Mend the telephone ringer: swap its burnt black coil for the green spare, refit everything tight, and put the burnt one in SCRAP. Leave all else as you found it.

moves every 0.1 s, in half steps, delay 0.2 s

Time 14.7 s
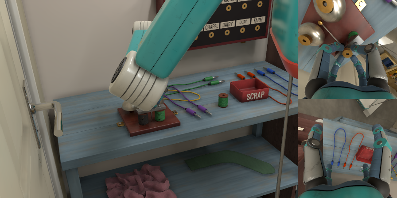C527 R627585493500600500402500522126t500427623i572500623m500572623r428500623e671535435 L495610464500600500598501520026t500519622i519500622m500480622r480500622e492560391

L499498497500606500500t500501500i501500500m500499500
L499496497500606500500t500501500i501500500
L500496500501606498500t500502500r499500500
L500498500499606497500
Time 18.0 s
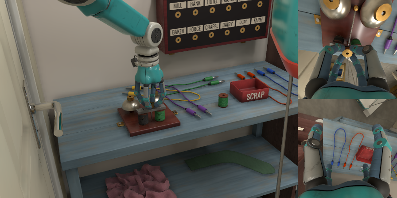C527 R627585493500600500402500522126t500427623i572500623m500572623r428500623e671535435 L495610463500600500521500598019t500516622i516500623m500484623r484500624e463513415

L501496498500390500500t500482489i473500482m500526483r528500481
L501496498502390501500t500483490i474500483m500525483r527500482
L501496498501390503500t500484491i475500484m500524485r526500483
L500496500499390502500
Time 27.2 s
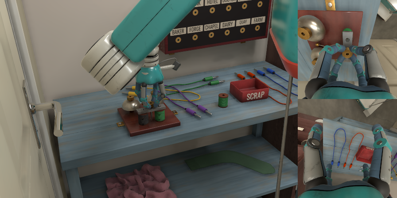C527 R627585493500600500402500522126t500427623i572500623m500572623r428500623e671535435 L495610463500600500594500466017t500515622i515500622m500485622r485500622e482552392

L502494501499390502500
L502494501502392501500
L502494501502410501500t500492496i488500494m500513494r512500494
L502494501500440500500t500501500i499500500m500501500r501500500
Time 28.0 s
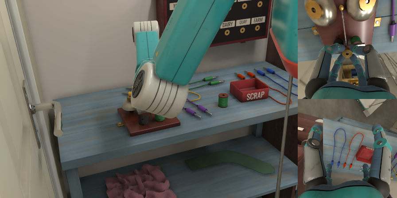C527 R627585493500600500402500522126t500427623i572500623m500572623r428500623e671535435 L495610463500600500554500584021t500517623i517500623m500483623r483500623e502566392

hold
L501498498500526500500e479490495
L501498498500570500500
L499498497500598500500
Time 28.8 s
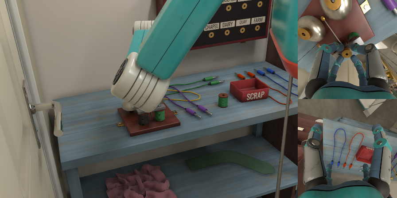C527 R627585493500600500402500522126t500427623i572500623m500572623r428500623e671535435 L495610464500600500594500534027t500520622i520500622m500479623r480500622e491560391

L498498499501608498500t500501500i501500500
L499498497499610497500
L501498498501610498500m500499501
L500498500501610498500
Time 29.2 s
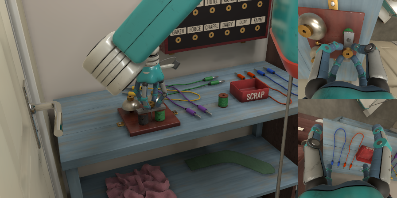C527 R627585493500600500402500522126t500427623i572500623m500572623r428500623e671535435 L495610463499600500588501453029t500521623i522500623m500479623r478500623e480550393

L498496499500608500500
L498496499500608500500
L500498500501610498500
L500498500501610498500
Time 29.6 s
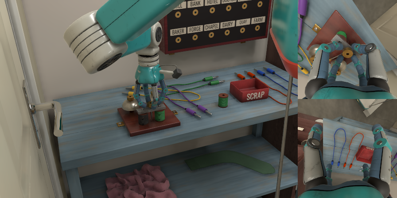C527 R627585493500600500402500522126t500427623i572500623m500572623r428500623e671535435 L495610463499600500524500403031t500522623i522500623m500477623r478500623e472540397

L501498498500610500500
L501496498498610499500
L498496499498608499500
L498498499501608498500
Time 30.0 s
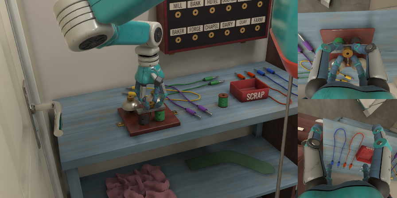C527 R627585493500600500402500522126t500427623i572500623m500572623r428500623e671535435 L495610463500600500444500417031t500522623i522500623m500477624r478500623e467531402

L499498497501610498500
L500496500500612500500
L500498500500610500500
L500498500501610498500
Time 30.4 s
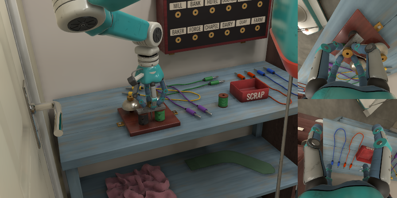C527 R627585493500600500402500522126t500427623i572500623m500572623r428500623e671535435 L495610463500600500401500486031t500522623i522500623m500477624r478500623e464523407

L499498497501610498500
L499496497500608500500
L500496500500610500500
L500498500500610500500e499488512
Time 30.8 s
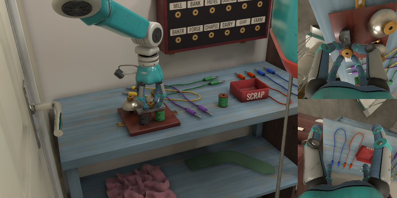C527 R627585493500600500402500522126t500427623i572500623m500572623r428500623e671535435 L495610463500600500424500565031t500522623i522500623m500477624r478500623e463517411

L498498499499610497500
L499498497499592497500t500495500i496500500m500506500r505500500
L500498500500560500500
L501498498500532500500i496500500m500506500r505500500
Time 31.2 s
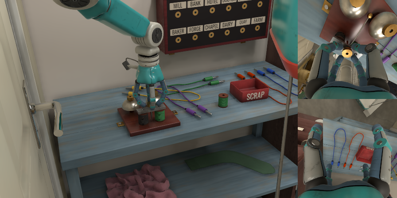C527 R627585493500600500402500522126t500427623i572500623m500572623r428500623e671535435 L495610463500600500497500600031t500522623i522500623m500477624r478500623e463514415

L498496499500514500500t500495500i495500500m500506499r506500499
Lt500495500i495500500r506500500
Lt500501500i495500500m500501499r501500500
Lt500496497i494500497m500508496r507500496
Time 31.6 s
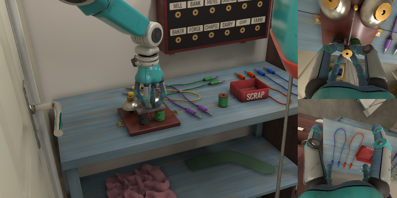C527 R627585493500600500402500522126t500427623i572500623m500572623r428500623e671535435 L495610463500600500527500596021t500517623i518500623m500483624r483500623e463512416

L499498497500474500500t500489493i485500491m500518490r517500490
L501498498500430500500t500482490i477500485m500526484r525500484
L500498500502400501500t500482490i476500485m500526484r525500484
L500496500501392503500i477500486
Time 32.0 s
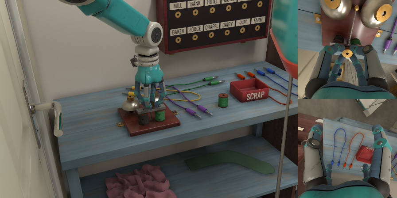C527 R627585493500600500402500522126t500427623i572500623m500572623r428500623e671535435 L495610463500600500520500598019t500516623i516500623m500484623r484500623e463513415

L501496498499390502500t500484491e501522481
L501496498500390500500
L501496498500390500500m500525485
L501496498500390500500
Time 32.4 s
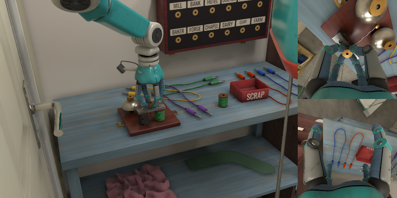C527 R627585493500600500402500522126t500427623i572500623m500572623r428500623e671535435 L495610463500600500444500583017t500515622i515500622m500485623r485500622e463516412

L501496498499390502500
L501496498499390502500e508530478
L501496498502390501500
L501496498502390501500
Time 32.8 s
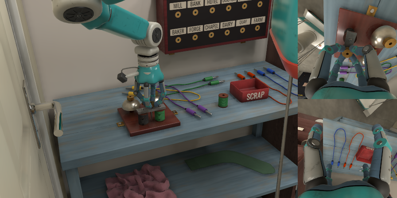C527 R627585493500600500402500522126t500427623i572500623m500572623r428500623e671535435 L495610463500600500401500514017t500515622i515500622m500485623r485500622e464521409

L501496498500390500500
L501496498500390500500
L501496498499390502500
L503496499499390502500
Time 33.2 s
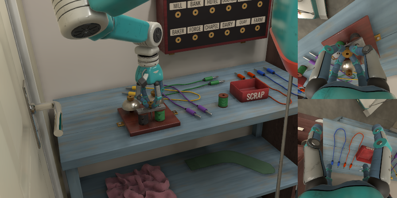C527 R627585493500600500402500522126t500427623i572500623m500572623r428500623e671535435 L495610463500600500424500435017t500515622i515500622m500485623r485500622e466528403

L503496499500390500500e521544476
L503494499500390500500
L502494501500390500500
L502496501500392500500
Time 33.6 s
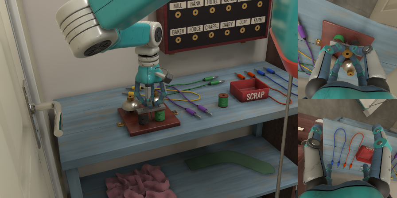C527 R627585493500600500402500522126t500427623i572500623m500572623r428500623e671535435 L495610463500600500497500400017t500515622i515500622m500485623r485500622e470536399

L503496499500392500500
L502496501500390500500
L502496501499390502500
L502496501501390503500
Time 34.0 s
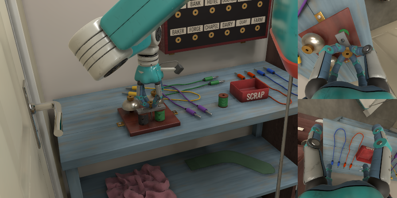C527 R627585493500600500402500522126t500427623i572500623m500572623r428500623e671535435 L495610463500600500572500431017t500515622i515500622m500485623r485500622e476546394

L502498501502390501500
L502498501500392500500
L502496501499392502500
L502496501499390502500
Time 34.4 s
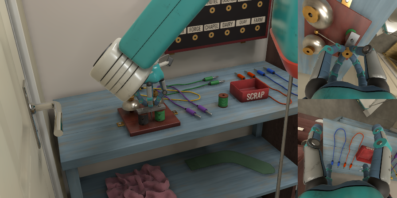C527 R627585493500600500402500522126t500427623i572500623m500572623r428500623e671535435 L495610463500600500600500508017t500515622i515500622m500485623r485500622e485555391

L502498501502408501500t500491496i488500494m500513494r513500494
L502498501502440501500t500501500i499500500m500501500r501500500
L502496501500468500500t500502500i501500500m500499500r499500500
L502498501500488500500t500503500i502500500m500498500r497500500
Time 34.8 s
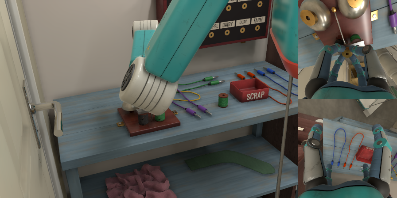C527 R627585493500600500402500522126t500427623i572500623m500572623r428500623e671535435 L495610463500600500565500576017t500515622i515500622m500485623r485500622e498564391

Lt500503499i503500499m500497499r497500499
Lt500503500i503500499m500497499r497500499
hold
hold
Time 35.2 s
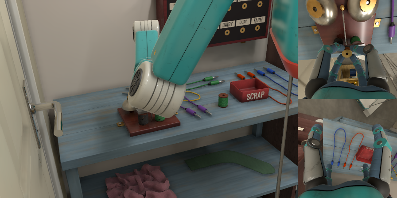C527 R627585493500600500402500522126t500427623i572500623m500572623r428500623e671535435 L495610463500600500553500585023t500518622i518500623m500481624r482500623e500566392

L498496499500546500500t500501500m500498500r498500500
L498496499500594500500i501500501r498500501
L497498498500608500500t500502500i501500501e436458497
L498500499501608498500i501500501
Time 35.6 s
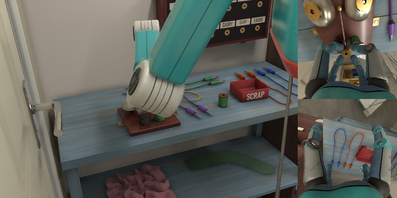C527 R627585493500600500402500522126t500427623i572500623m500572623r428500623e671535435 L495610464500600500565500576027t500520622i520500622m500479623r480500622e498564391

L499498497501610498500r499500500
L501496498501610498500t500501501i501500500
L499498497500610500500
L498498499500608500500
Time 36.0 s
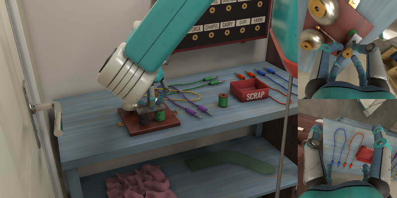C527 R627585493500600500402500522126t500427623i572500623m500572623r428500623e671535435 L495610464500600500600500503030t500522622i522500623m500478623r478500623e485555392

L500498500501608498500
L500498500499610497500
L498496499498610499500
L498496499501610498500
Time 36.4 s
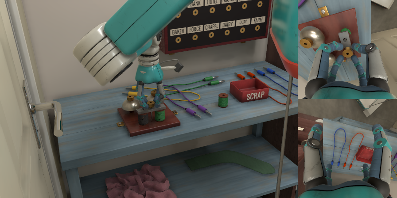C527 R627585493500600500402500522126t500427623i572500623m500572623r428500623e671535435 L495610464500600500569500428031t500523623i522500623m500478623r478500623e476546394

L501498498501610498500
L501498498500610500500
L500496500501608498500
L498496499501608498500
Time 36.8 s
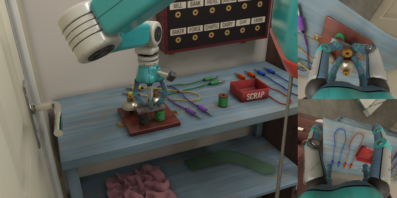C527 R627585493500600500402500522126t500427623i572500623m500572623r428500623e671535435 L495610463500600500492500400031t500523623i522500623m500478623r478500623e469536399

L498498499500610500500
L500498500500610500500
L500498500501610498500
L501498498501610498500
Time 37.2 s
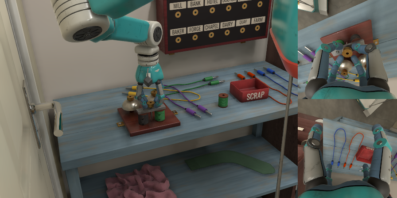C527 R627585493500600500402500522126t500427623i572500623m500572623r428500623e671535435 L495610463500600500421500439031t500523623i522500623m500478623r478500623e466527404

L499496497500610500500
L498496499500610500500
L500498500498610499500
L501498498498608499500
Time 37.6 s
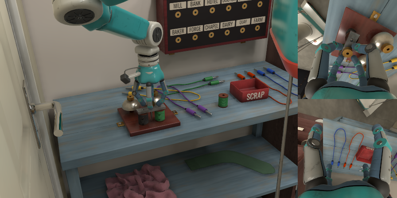C527 R627585493500600500402500522126t500427623i572500623m500572623r428500623e671535435 L495610463500600500402500518031t500523623i522500623m500478623r478500623e464520409

L498498499501610498500
L499498497501610498500
L501496498501610498500
L500496500500604500500t500495500i496500500m500504500r504500500
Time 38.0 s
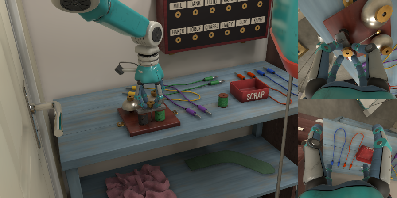C527 R627585493500600500402500522126t500427623i572500623m500572623r428500623e671535435 L495610463500600500447500585031t500523623i522500623m500478623r478500623e463515413

L500498500500576500500t500494500
L500498500500546500500i495500500m500504500r504500500
L499498497500522500500t500494500i495500500m500505500r505500500
Lt500494500i495500500m500505500r505500500
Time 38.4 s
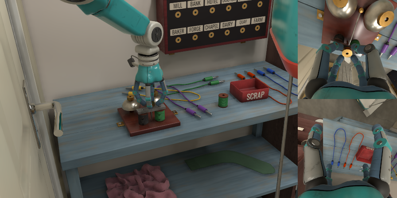C527 R627585493500600500402500522126t500427623i572500623m500572623r428500623e671535435 L495610464500600500517500599026t500519623i520500623m500480623r480500623e463512416

Lt500499499i495500500m500501500r505500500
Lt500495497i495500497m500506497r505500497
L498498499500492500500t500488494i485500492m500516492r514500492e500508493
L498498499500454500500t500482490i477500486m500524486r523500486
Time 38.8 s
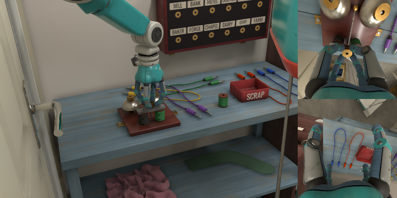C527 R627585493500600500402500522126t500427623i572500623m500572623r428500623e671535435 L495610464500600500527500596020t500516624i517500624m500482624r483500624e463511416

L499498497500412500500t500481489i476500485m500525484r524500485
L501498498500394500500
L501498498500390500500m500524485
L499498497499390502500
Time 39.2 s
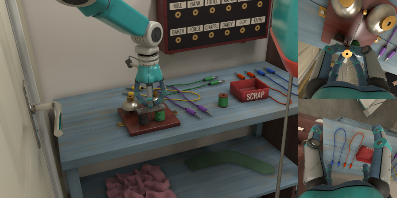C527 R627585493500600500402500522126t500427623i572500623m500572623r428500623e671535435 L495610464500600500493500600017t500514623i515500623m500484623r485500622e463513414

L499498497499390502500
L501496498499390502500e502526480
L501496498502390501500
L500498500502390501500
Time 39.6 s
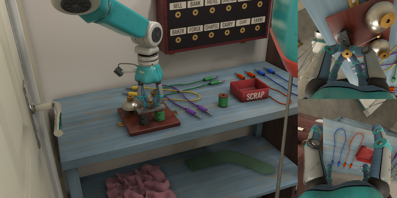C527 R627585493500600500402500522126t500427623i572500623m500572623r428500623e671535435 L495610463500600500421500561017t500514623i515500622m500484622r485500622e463517411

L500498500500390500500
L500498500499390502500
L500496500499390502500
L501496498500390500500
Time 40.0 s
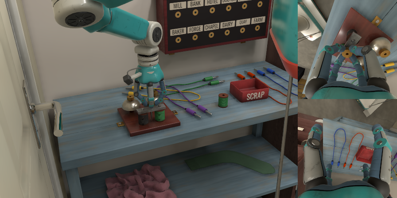C527 R627585493500600500402500522126t500427623i572500623m500572623r428500623e671535435 L495610463500600500402500482017t500514623i515500622m500484622r485500622e464523407

L501498498502392501500e515540474
L500498500500392500500
L500498500500390500500
L502498501499390502500
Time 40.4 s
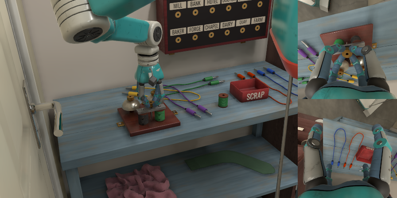C527 R627585493500600500402500522126t500427623i572500623m500572623r428500623e671535435 L495610463500600500447500415017t500514623i515500622m500484622r485500622e467530402

L502496501499390502500
L500496500502390501500
L500498500502390501500
L502498501500390500500
